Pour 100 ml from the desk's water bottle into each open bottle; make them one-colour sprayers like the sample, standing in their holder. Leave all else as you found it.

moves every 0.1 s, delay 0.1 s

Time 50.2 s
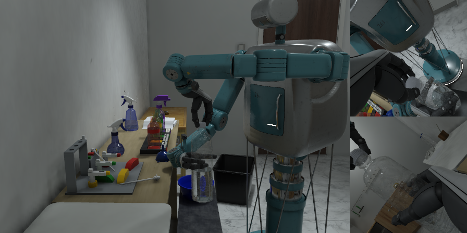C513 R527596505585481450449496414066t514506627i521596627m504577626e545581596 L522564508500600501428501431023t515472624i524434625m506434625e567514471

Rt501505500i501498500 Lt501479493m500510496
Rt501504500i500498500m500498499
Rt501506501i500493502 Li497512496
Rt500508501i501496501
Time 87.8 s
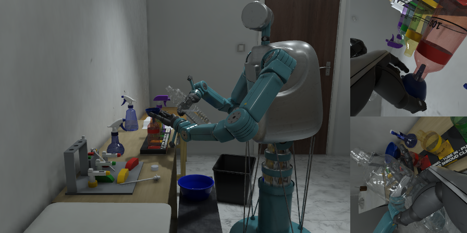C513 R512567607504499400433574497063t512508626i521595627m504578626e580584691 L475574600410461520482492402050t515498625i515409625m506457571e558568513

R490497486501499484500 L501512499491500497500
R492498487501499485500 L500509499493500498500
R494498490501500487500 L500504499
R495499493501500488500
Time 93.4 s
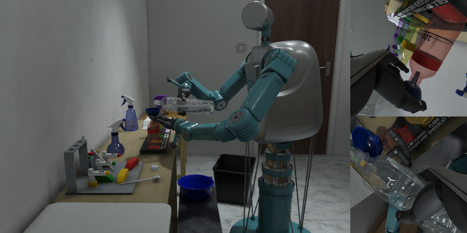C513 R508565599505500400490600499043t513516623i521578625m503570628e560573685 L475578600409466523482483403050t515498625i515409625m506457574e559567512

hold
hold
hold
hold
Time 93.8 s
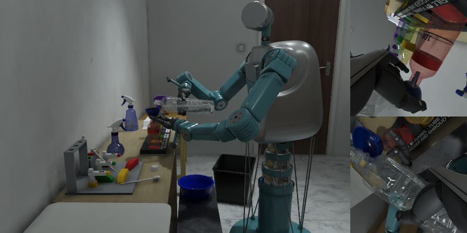C513 R508565599505500400490600499043t513516623i521578625m503570628e560573685 L475578600409466523482483403050t515498625i515409625m506457574e559567512

R500498500500500498500
hold
R500498500501500498500
hold
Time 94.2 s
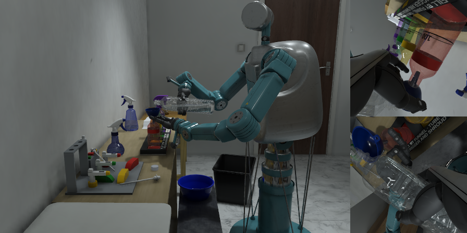C513 R508564599505500400491600499043t513516623i521578625m503570628e560573685 L475578600409466523482483403050t515498625i515409625m506457574e559567512

hold
hold
hold
hold
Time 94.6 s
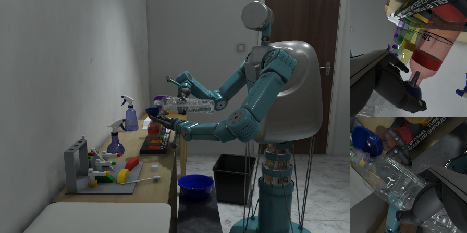C513 R508564599505500400492600499043t513516623i521578625m503570628e560573685 L475578600409466523482483403050t515498625i515409625m506457574e559567512

R500498500501500498500
R500497500
R500497500500500498500
hold
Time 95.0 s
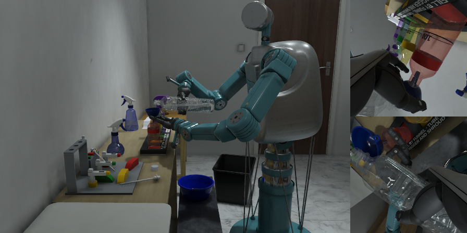C513 R508564599505500400493600500043t513516623i521578625m503570628e559573685 L475578600409466523482483403050t515498625i515409625m506457574e559567512

hold
hold
hold
hold
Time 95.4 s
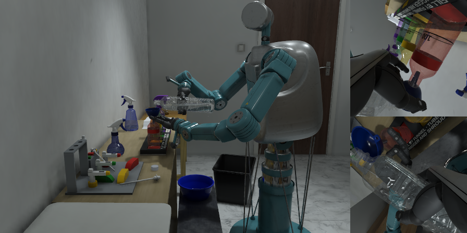C513 R508564599505500400493600499043t513516623i521578625m503570628e559573685 L475578600409466523482483403050t515498625i515409625m506457574e559567512

R501498500501500498500
hold
R500498500
hold
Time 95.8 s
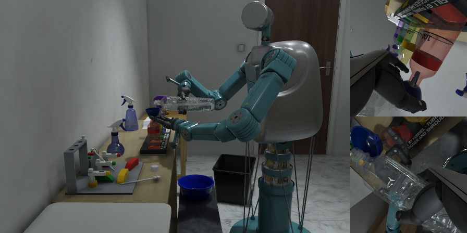C513 R508563599505500400494600500043t513516623i521578625m503570628e559572685 L475578600409466523482483403050t515498625i515409625m506457574e559567512

hold
hold
hold
hold
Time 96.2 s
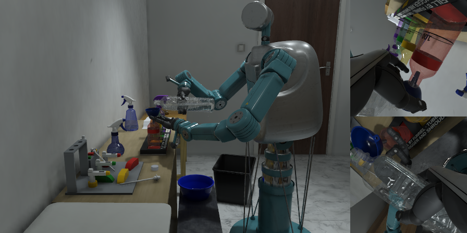C513 R508563599505500400494600500043t513516623i521578625m503570628e559572685 L475578600409466523482483403050t515498625i515409625m506457574e559567512

hold
R500498500501500498500
R500497500
R500497500501500498500
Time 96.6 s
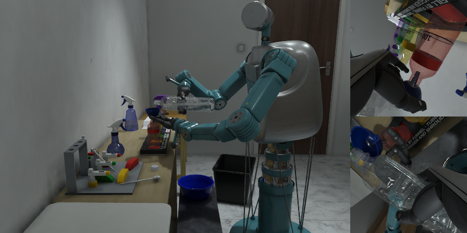C513 R508563599505500400495600500043t513516623i521578625m503570628e559572684 L475578600409466523482483403050t515498625i515409625m506457574e559567512

hold
hold
hold
hold
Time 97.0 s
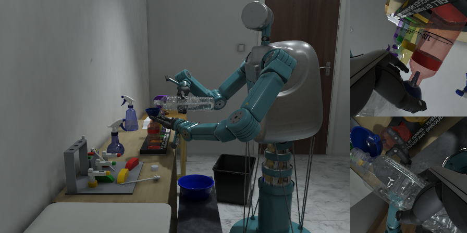C513 R507563599505500400496600500043t513516623i521578625m503570628e558572684 L475578600409466523482483403050t515498625i515409625m506457574e559567512

hold
hold
R500498500500500498500
hold
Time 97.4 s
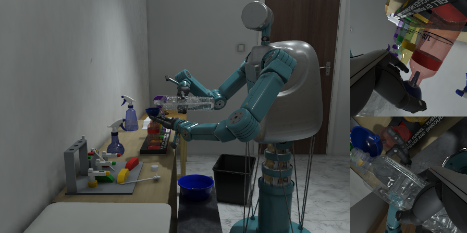C513 R507563599505500400497600500043t513516623i521578625m503570628e558572684 L475578600409466523482483403050t515498625i515409625m506457574e559567512

hold
hold
hold
hold
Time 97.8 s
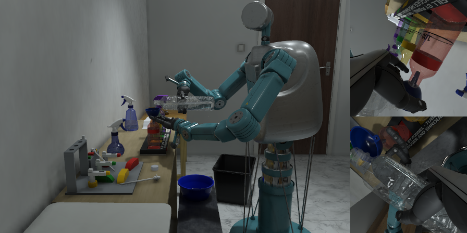C513 R507562599505500400497600500043t513516623i521578625m503570628e558572684 L475578600409466523482483403050t515498625i515409625m506457574e559567512

hold
R501498500501500499500
R501497500501500498500
hold
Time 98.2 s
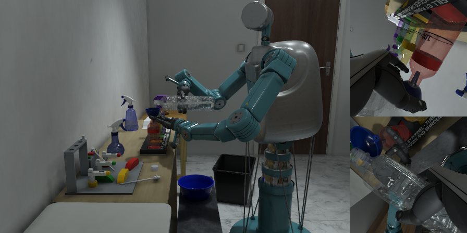C513 R508562599505500400498600500043t513516623i521578625m503570628e558571684 L475578600409466523482483403050t515498625i515409625m506457574e559567512

hold
hold
hold
hold
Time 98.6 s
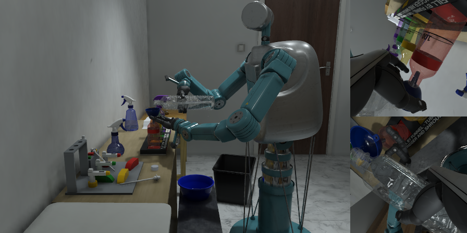C513 R508562599505500400499600500043t513516623i521578625m503570628e558571684 L475578600409466523482483403050t515498625i515409625m506457574e559567512

R500499500
hold
R500498500501500499500e498496505
R500497500501500498500e497495506
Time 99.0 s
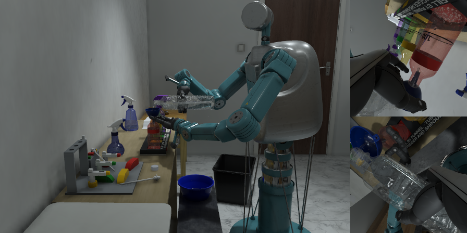C513 R508562599505500400499600500043t513516623i521578625m503570628e557571685 L475578600409466523482483403050t515498625i515409625m506457574e559567512

Re498497504
hold
hold
hold
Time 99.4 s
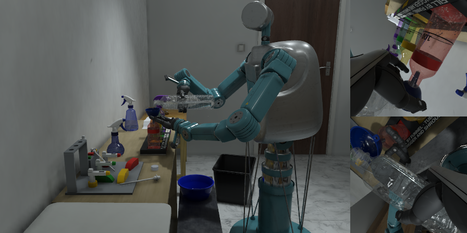C513 R507562599505501400500600501043t513516623i520578625m503570628e557570685 L475578600409466523482483403050t515498625i515409625m506457574e559567512

hold
hold
hold
R500500500500500500500
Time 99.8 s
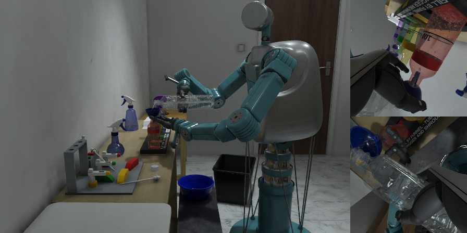C513 R508562599505501400500600501043t514516623i520578625m503570628e557570685 L475578600409466523482483403050t515498625i515409625m506457574e559567512

hold
hold
hold
hold
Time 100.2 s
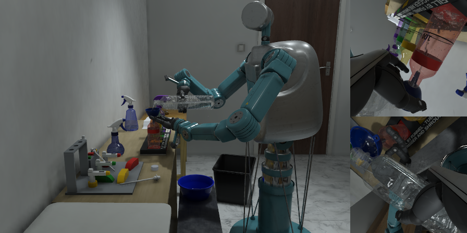C513 R507562599505500400499600500043t514516623i520578625m503570628e557570685 L475578600409466523482483403050t515498625i515409625m506457574e559567512

hold
R500498500501500499500
hold
hold
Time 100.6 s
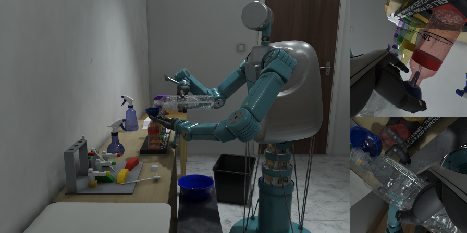C513 R507562599505500400500600500043t514516623i520578625m503570628e557570685 L475578600409466523482483403050t515498625i515409625m506457574e559567512

hold
hold
hold
R501498500501500498500
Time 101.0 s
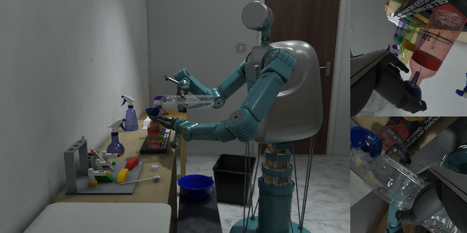C513 R507562599505501400500600500043t514516623i520578625m503570628e557570685 L475578600409466523482483403050t515498625i515409625m506457574e559567512

hold
R500498500
hold
hold
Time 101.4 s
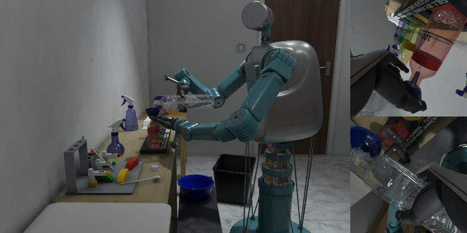C513 R507561599505501400501600501043t514516623i520578625m503570628e556570685 L475578600409466523482483403050t515498625i515409625m506457574e559567512

hold
hold
hold
hold
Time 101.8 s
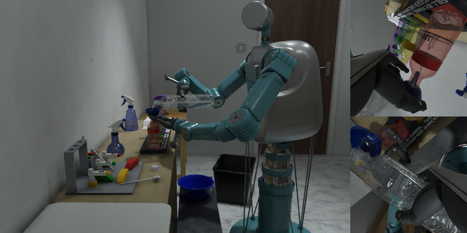C513 R507561599505501400501600501043t514516623i520578625m503570628e556570685 L475578600409466523482483403050t515498625i515409625m506457574e559567512

hold
hold
hold
hold
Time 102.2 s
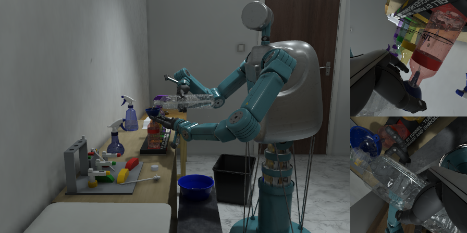C513 R507561599505501400501600501043t514516623i520578625m503570628e556570685 L475578600409466523482483403050t515498625i515409625m506457574e559567512

hold
hold
R500499500500500499500
hold
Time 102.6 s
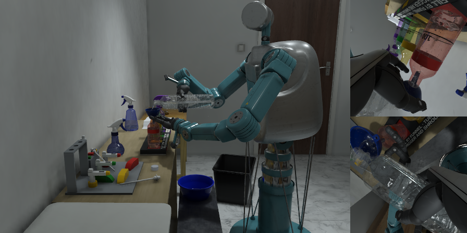C513 R507561599505501400501600501043t514516623i520578625m503570628e556570685 L475578600409466523482483403050t515498625i515409625m506457574e559567512

hold
hold
hold
R500498500
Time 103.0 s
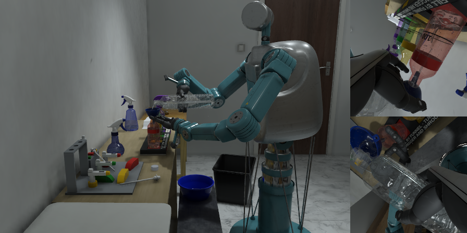C513 R507561599505500400502600500043t514516623i520578625m503570628e557570685 L475578600409466523482483403050t515498625i515409625m506457574e559567512

R500498500501500499500
hold
hold
hold
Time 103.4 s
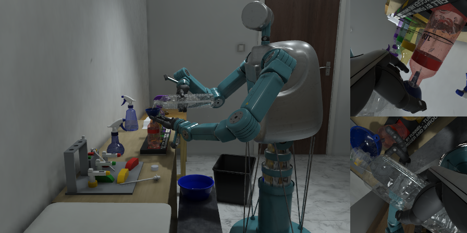C513 R507561599505501400502600501043t514516623i520578625m503570628e556569685 L475578600409466523482483403050t515498625i515409625m506457574e559567512

hold
hold
hold
hold
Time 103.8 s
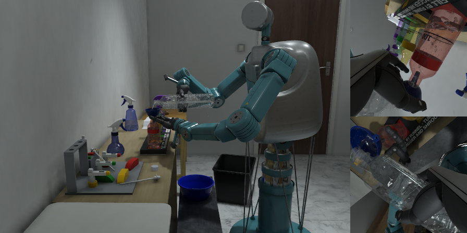C513 R507561599505501400502600501043t514516623i520578625m503569628e556569685 L475578600409466523482483403050t515498625i515409625m506457574e559567512

R501499500500500499500
hold
R500499500
hold
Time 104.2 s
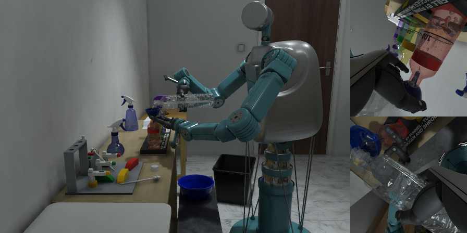C513 R507561599505500400503600501043t514516623i520578625m503569628e556570685 L475578600409466523482483403050t515498625i515409625m506457574e559567512

hold
hold
hold
hold
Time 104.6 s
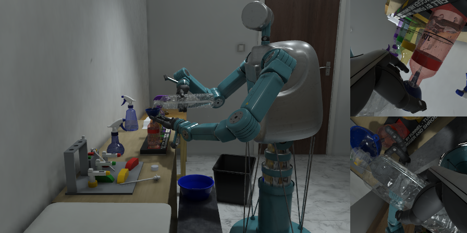C513 R507561599505500400503600501043t514516623i520578625m503569628e556570685 L475578600409466523482483403050t515498625i515409625m506457574e559567512

hold
hold
hold
hold
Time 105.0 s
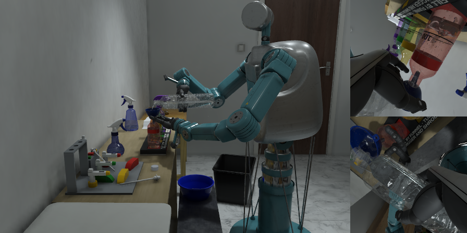C513 R507561599505500400503600501043t514516623i520578625m503569628e556570685 L475578600409466523482483403050t515498625i515409625m506457574e559567512

hold
hold
hold
hold
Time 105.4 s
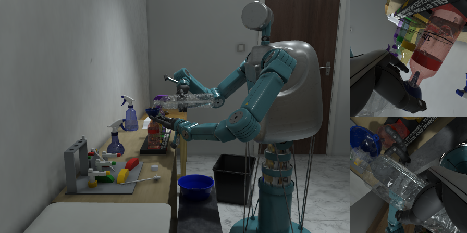C513 R507561599505500400503600501043t514516623i520578625m503569628e556570685 L475578600409466523482483403050t515498625i515409625m506457574e559567512

hold
hold
R500500500501500500500
hold
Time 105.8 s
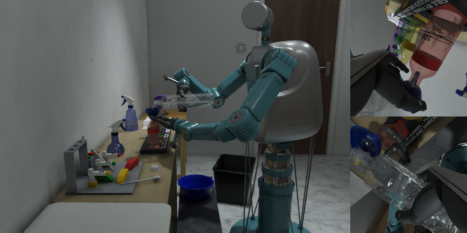C513 R507561599505501400502600501043t514516623i520578625m503569628e556570685 L475578600409466523482483403050t515498625i515409625m506457574e559567512

hold
R501499500500500500500
hold
hold
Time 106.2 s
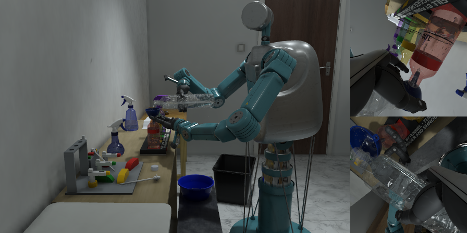C513 R508561599505501400502600501043t514516623i520578625m503569628e556570685 L475578600409466523482483403050t515498625i515409625m506457574e559567512

hold
hold
hold
hold
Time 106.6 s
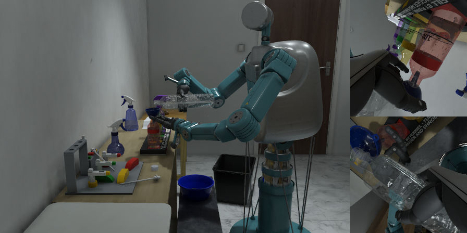C513 R508561599505500400502600501043t514516623i520578625m503569628e556570685 L475578600409466523482483403050t515498625i515409625m506457574e559567512

hold
hold
hold
hold
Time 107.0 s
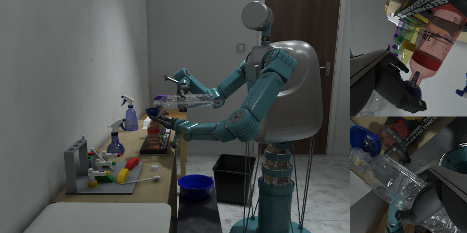C513 R508561599505500400502600501043t514516623i520578625m503569628e556570685 L475578600409466523482483403050t515498625i515409625m506457574e559567512

R500502500500500503500
R501506500500500506500
R501508500500500507500
R501508500500500507500
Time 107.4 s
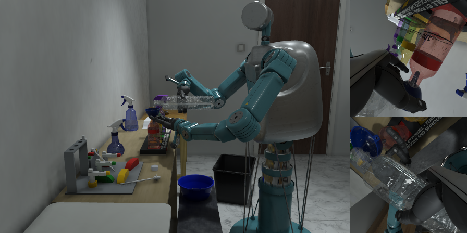C513 R508563599505500400495600500043t514516623i520578625m503569628e559571686 L475578600409466523482483403050t515498625i515409625m506457574e559567512

R500507500500500507500
R500506500500500506500
R500504500500500506500
R500503500500500505500
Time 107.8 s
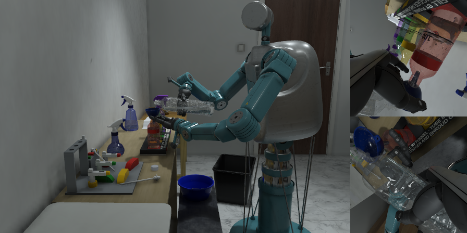C513 R508566599505499400484599499043t513516623i520578625m503569628e561574687 L475578600409466523482483403050t515498625i515409625m506457574e559567512

R500502500500500504500
R500501500500500504500
R500501500500500504500
R500502500500500503500
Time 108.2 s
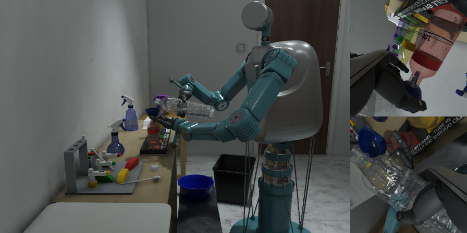C513 R507567599505499400477597498043t512516623i521577625m503569628e563575688 L475578600409466523482483403050t515498625i515409625m506457574e559567512

R500502500500500502500
R499501500500500502500
R499500500500500502500
hold
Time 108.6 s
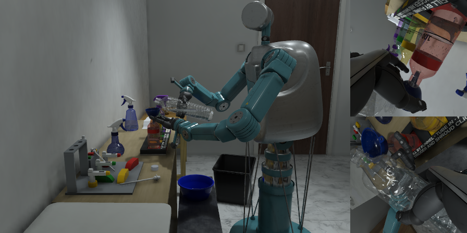C513 R507568599505498400473596497043t512516623i521577625m503569628e564576688 L475578600409466523482483403050t515498625i515409625m506457574e559567512

hold
hold
hold
hold
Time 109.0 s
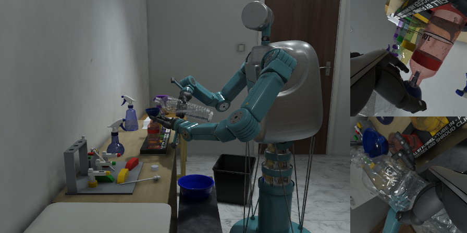C513 R507568599505498400472596497043t512516623i521577625m503569628e565576688 L475578600409466523482483403050t515498625i515409625m506457574e559567512

hold
hold
hold
hold
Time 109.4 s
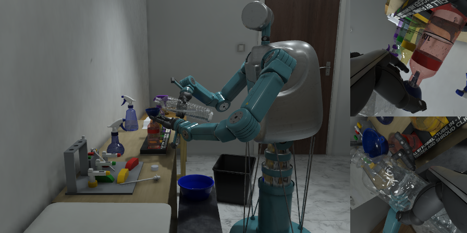C513 R507568599505498400472596497043t512516623i521577625m503569628e565576688 L475578600409466523482483403050t515498625i515409625m506457574e559567512

hold
hold
hold
hold
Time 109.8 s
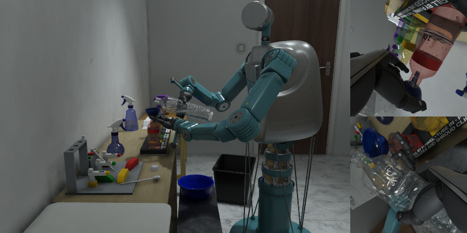C513 R507568599505498400472596497043t512516623i521577625m503569628e564576688 L475578600409466523482483403050t515498625i515409625m506457574e559567512

hold
hold
hold
hold
